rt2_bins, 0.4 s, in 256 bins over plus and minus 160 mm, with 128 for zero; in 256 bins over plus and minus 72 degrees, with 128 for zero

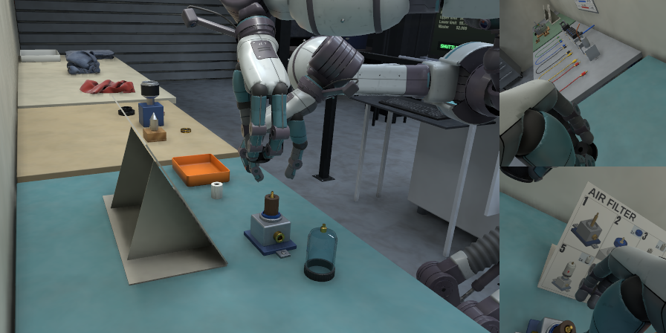R 774 188 969, 1 0 -100, 100 0 1, 46, tips 21 25 153, 34 91 154, 9 91 154. L 845 369 1081, 0 0 -100, 24 -97 0, 15, tips 22 -41 153, 34 -74 154, 8 -79 153. Camera 966 1044 1293, -15 -93 -34, -99 15 4

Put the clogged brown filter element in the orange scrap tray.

0 128 127 90 128 128 128 174 128 132 128 128 124 128 128 125 128 128 128 128 128 128 128 254 128 128 128 128 128 128 128 128 128
